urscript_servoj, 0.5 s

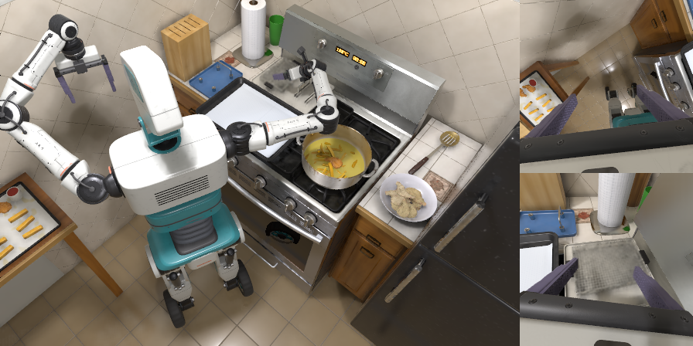R joints 85 102 -91 81 -59 43 -39, 470 -657 1021, 75 6 -66, 8 -100 -1, 120. L joints 127 31 -85 84 122 -115 62, 411 157 1261, 0 0 -100, 0 -100 0, 128. Torso joints 391. Base. Camera -727 76 2227, 51 -26 -82, -43 -90 2
servoj([1.4904, 1.7826, -1.5888, 1.4193, -1.0312, 0.7419, -0.6881]) # right
rq_move(17) # right
servoj([2.2135, 0.5418, -1.4840, 1.4665, 2.1212, -2.0126, 1.0776]) # left
rq_move(0) # left
set_torso([0.391])
set_base([0.000, 0.000, 0.0000])

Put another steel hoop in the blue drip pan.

servoj([1.5581, 1.6625, -1.6409, 0.8239, -0.6608, 1.2839, -1.4027]) # right
servoj([2.2160, 0.5398, -1.4836, 1.4612, 2.1217, -2.0163, 1.0756]) # left
set_torso([0.389])
set_base([0.000, 0.000, -0.0001])
